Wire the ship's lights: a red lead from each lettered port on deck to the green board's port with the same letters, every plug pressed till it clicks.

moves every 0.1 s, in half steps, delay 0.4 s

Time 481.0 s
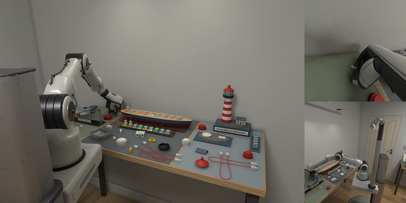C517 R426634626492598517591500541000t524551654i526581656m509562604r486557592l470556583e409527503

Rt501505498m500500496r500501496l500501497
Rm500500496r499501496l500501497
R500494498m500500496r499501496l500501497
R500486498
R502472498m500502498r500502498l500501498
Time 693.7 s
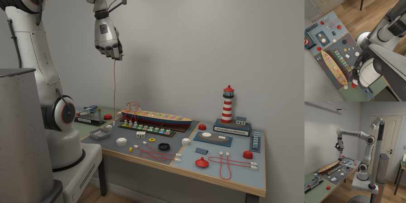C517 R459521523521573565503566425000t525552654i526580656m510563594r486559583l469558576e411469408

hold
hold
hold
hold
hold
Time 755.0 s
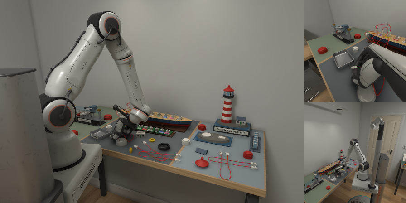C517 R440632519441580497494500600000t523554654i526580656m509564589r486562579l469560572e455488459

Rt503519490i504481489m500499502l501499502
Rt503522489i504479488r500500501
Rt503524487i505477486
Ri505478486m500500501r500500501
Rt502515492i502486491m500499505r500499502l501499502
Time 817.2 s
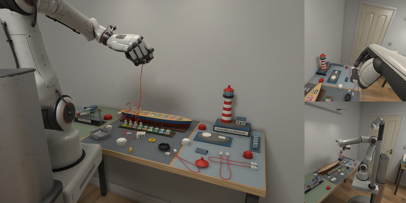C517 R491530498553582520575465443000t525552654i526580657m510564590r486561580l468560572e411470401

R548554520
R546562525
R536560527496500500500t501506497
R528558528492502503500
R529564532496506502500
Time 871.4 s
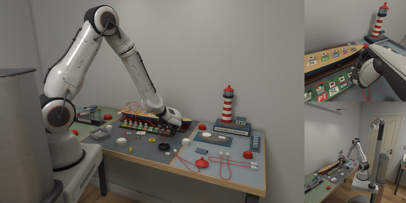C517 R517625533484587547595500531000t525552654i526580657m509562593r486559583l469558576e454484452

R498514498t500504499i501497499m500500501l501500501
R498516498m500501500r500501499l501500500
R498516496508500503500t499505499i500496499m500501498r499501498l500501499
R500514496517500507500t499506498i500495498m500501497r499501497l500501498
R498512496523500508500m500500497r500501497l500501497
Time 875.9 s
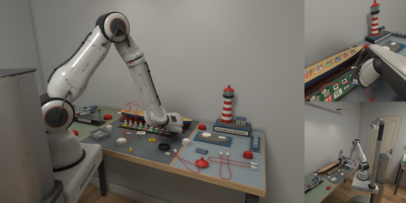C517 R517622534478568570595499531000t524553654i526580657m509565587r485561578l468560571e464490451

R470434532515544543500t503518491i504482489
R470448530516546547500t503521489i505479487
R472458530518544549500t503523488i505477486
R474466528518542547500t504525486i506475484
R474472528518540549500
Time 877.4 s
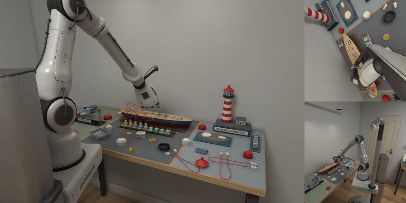C517 R501585557522528594525591467000t525553654i526580657m509564589r486562579l469559572e430472442

R484498523512532555500
R486498523512530557500
R488502523512530555500
R490504525512530557500
R490508523510528557500
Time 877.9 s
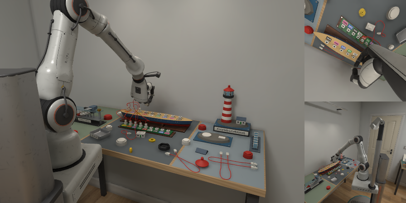C517 R496584564539531587466593482000t525553654i526580657m509564589r486562579l469559572e431473445

R492510521510528557500
R490514521509528560500
R492520521509526560500
R494526523507526560500
R494536521505524560500
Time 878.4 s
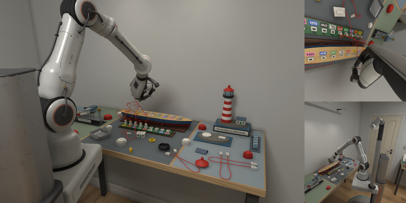C517 R492585571544545578421561509000t525553654i526580657m509564589r486562579l469559572e436476450

R492546521504522558500
R493560519502518548500
R495568516499512536500
R497560508500506520500
R498546500498502506500
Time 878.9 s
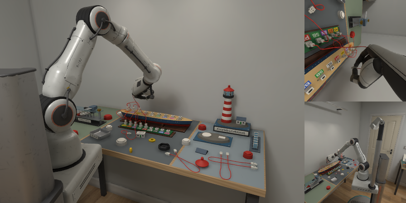C517 R488593578532564570407508535000t525553654i526580657m509564589r486562579l469559572e446483458

R500524496
Rt503522489i505478487m500501499
Rt502518491i503482490m500501497r500501498l500501499
Rt502513494i503486493
Rt501512495i498487493m500500499
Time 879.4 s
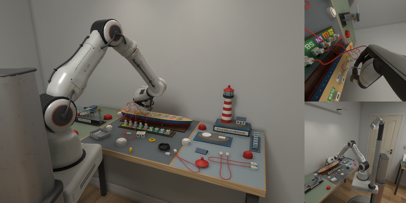C517 R486608581521571567411486543000t525553654i526580657m509564589r486562579l469559572e455494468

Rt503512494m500500501r499500500l501500501
hold
Rm500500502r500499501
hold
R498502498504502502500
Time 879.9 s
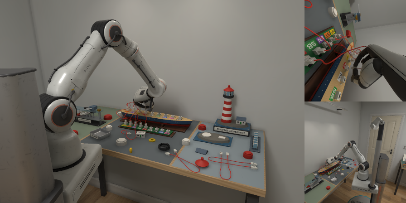C517 R486609581522571567410487542000t522553654i527580657m509565586r486562577l468560571e455494468

R500506498508506503500
R500506496508508503500t503514494i503486492l501499501
R500504496508506501500t503513495i502487493
R500504496510506501500t504515493i503485491
R500506496510506501500t503513494i502487493
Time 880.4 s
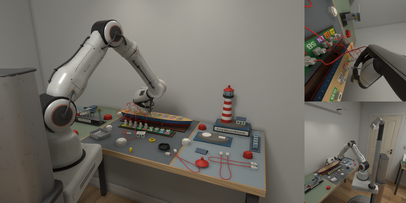C517 R486609581522570568411485543000t523553654i526580657m509565588r486561579l468560572e455494468

R500506496508506501500
Ri503487493
R498504498502502500500
R498504500502502500500
R498504498
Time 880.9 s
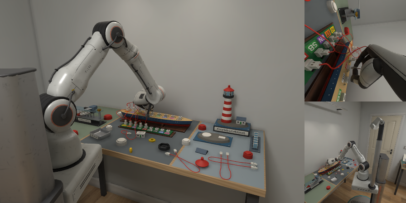C517 R487611581525564572414480547000t523553654i526580657m509565588r486561579l469559572e456495468

R498502494
R498502496t504515493i502485491
R498502500t504518491i502482489m500499501
Rt505520490i503480488
Rt505523488i501478486
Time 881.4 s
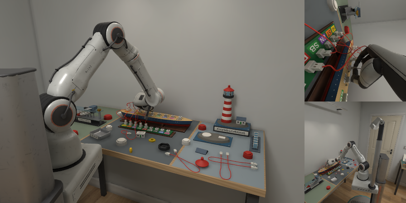C517 R487612581526563573415479549000t523553654i527580657m509565588r486561579l469559572e457496469

R500504498t506525486i500476484
Rt506526486i505475484
hold
hold
R498502498
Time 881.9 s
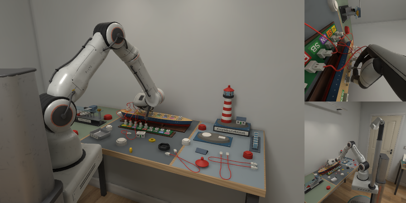C517 R487613581526563573415479549000t522553654i526580657m509564589r486561579l469559572e457496469

R500504498
R500508498
R500510498
R500510498
R500510498500500502500
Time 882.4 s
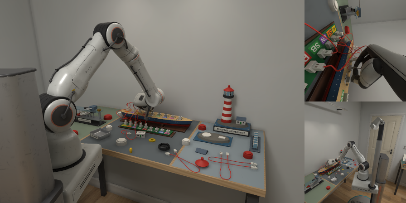C517 R487613581526563573415479549000t522554654i526580657m509564589r486561579l469559572e457496469

R500512498
R500512498500500502500
hold
hold
R500504498
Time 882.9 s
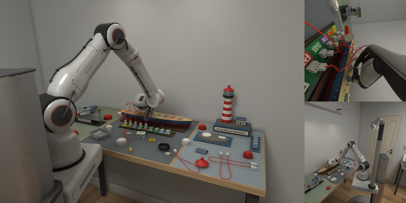C517 R487614581526563573416478549000t522554654i526580657m509564589r486561579l469559572e458497469

R500502498t506518491i504482489m500499503r500499502l501499502
Rt504504497i501495495m500499508r500497509l501497508
Rt503495500i500505499m499499513r500499509l501498507
Rt502493501i499506500m499499511r500499506l501498509
R498498498500498498500t502493502i499506501m500500507r500500503
R496492500493496492500t501494502i499505501r500500503
R496484504485494485500t501496501i499505501m500500502r500500503
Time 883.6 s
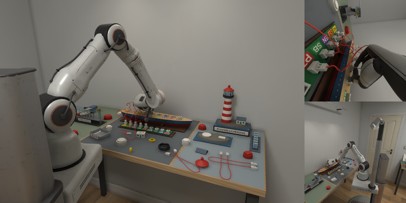C517 R487614581525563573416477549000t522553654i526580657m509563593r486559583l469557575e458498470

R494478506483492481500t500499500
R496478504483492483500t500502500i500502501r500499502
R500482500489496489500r500499502
Rr500498502
Ri500499500r500499502
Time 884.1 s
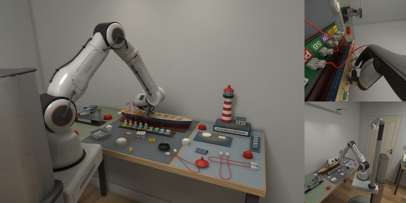C517 R487613581526566571413484547008t525545655i525587656m509562605r486559591l470555584e456496469

hold
hold
Ri500499500
hold
Rr499500500
hold
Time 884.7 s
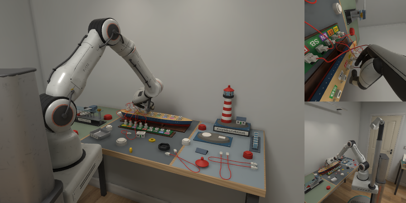C517 R487610581529569566411495545007t525547655i525587657m509561605r486557595l470555584e453493468

Ri500499499
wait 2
R498496498t499505499i500495500r501501499
R496496498
Rt500504500i501495500
Rt501503500i501495500
Ri500495500
Rt500503500i500495500
R500502498t500503500i500499500
R500504498t500499500i500499499
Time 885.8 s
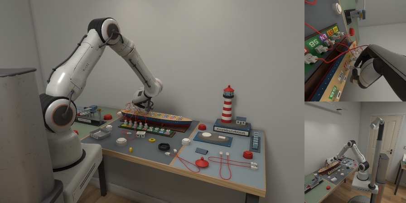C517 R486610581529569566411495545000t524552655i526582657m509561605r486557594l470555584e453492468

R500506498t501507497i502492496m500501498r500500498l500500499
R500504498t502513493i503485492m500500496r500500496l501500496
R500506496t503519490i504481489m500500495r500500496l501501496
R500510496m500500495r500500496l501501496
R500512498m500500495r499500496l501501496
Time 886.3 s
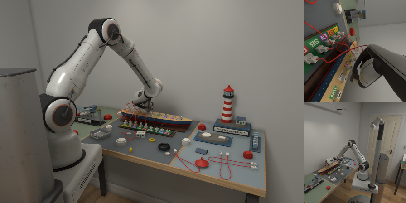C517 R487611581529569566411495545000t524553655i526579657m509561605r486557594l470555584e453493468

R500512498m500500496r499500496
Rm500500496r500501496l500501497
Rm500500496r500501496l500501497
R500512496m500500496r500501496l500501497
Rm500501496r500501497l500501497
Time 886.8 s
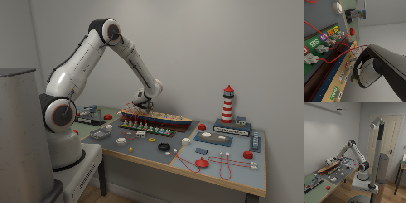C517 R487611582529569566411495545000t524554654i526579657m509562597r486557587l470557578e453493468

hold
R500514496m500502498r499502498l500501499
R500516496
hold
R500518496
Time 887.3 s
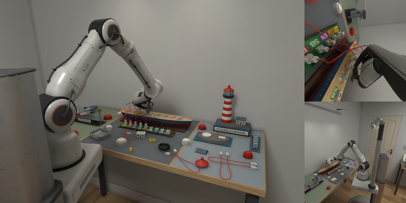C517 R487611582529569566411495545000t523554654i526579657m509563591r486558581l469558573e453493468

hold
hold
R500518498
R500520498
R500522496
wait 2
R500512498t504515492i504483490m500500501r500501500l500500501
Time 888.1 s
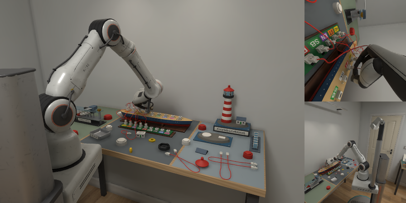C517 R487611582529569566411495545000t523554654i526579657m509564589r486560580l469559572e453493468

R500502498t503507496i502492494m500498507r500498503l501497503
R500500498t502496499i500503498m500497511r500498509l501498506
Rt501493500i499507499m500499507r500498512l501498507
Rt501492501i499508500m500500503
Ri499505501m500500503r500499504
R498494498t500499501i500503501r500500502l500500502
R498492496m499500503l500500502
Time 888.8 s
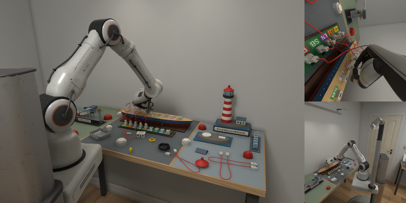C517 R487611582529569566411495545000t524554653i526580656m509562596r486558584l469557576e453493468

R500490496i500501501m499500503l501500502
R500492498m500500503l501500502
Ri499500500m500501503
Ri500499500l501499502
hold
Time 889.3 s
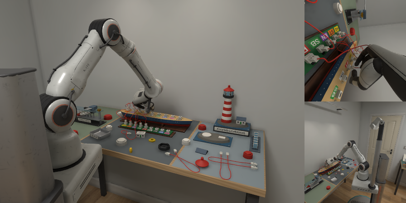C517 R487611581529569566411495545007t525547655i525587657m509561602r486557594l469556582e453493468

Ri500498499
R498496496
R495494488i500498499
R490490481i500499500
R482486475
R474482476498500500500
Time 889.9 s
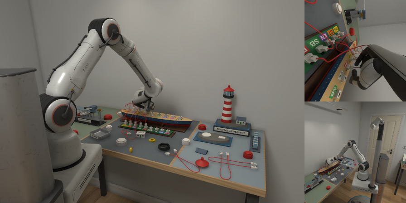C517 R487610581529569566411495545007t525547655i525587657m509562605r486557594l470555585e453493468

R467486491
R463492509
R459494517
R460492521
R472494530
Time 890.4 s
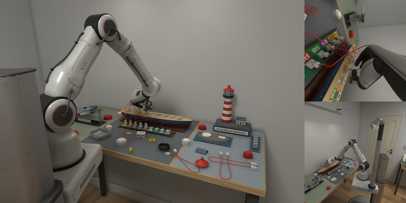C517 R483608577529569566411495545006t525547655i525586657m509562605r486557594l470555585e450489464

R485496537
R493496535r500501502
R496494528r500501503
R493492519r500502503
Ri499502501
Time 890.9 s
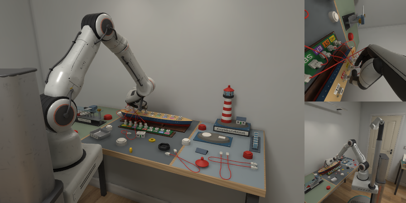C517 R476609581529570565411496545006t525547655i525586657m509562605r486556592l470555585e447489467

Ri499503502
Ri499504502m500500501r500502503
Ri499505502r500502503
Ri500501500r500500499
Rm500500499
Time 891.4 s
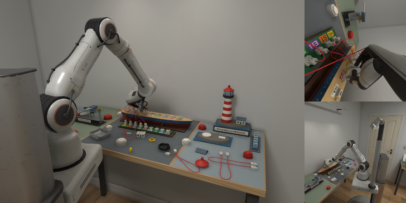C517 R477611585528569567410495543004t525548654i526584655m509562605r486556593l470555585e449492470

Ri500499500
R500498498500500500500
hold
hold
hold
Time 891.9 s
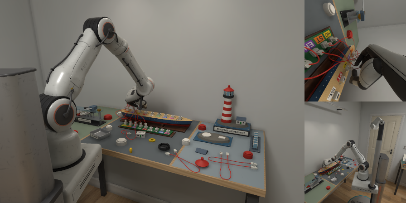C517 R475610587529570566411496544006t525547655i525587657m509562606r486558595l470555585e447491470

hold
R506498494t500505500i501495500
R509498491
Ri501495500
Rt500503500i500495500
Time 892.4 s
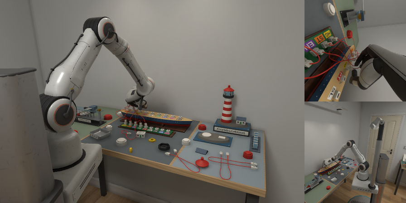C517 R476610587529570566411496544006t524547655i525587657m509562605r486558594l470555585e448491470

R500500498t500503500i499500500
Rt500503499
R500502498t500504499
R500502498t500504500
R500504498
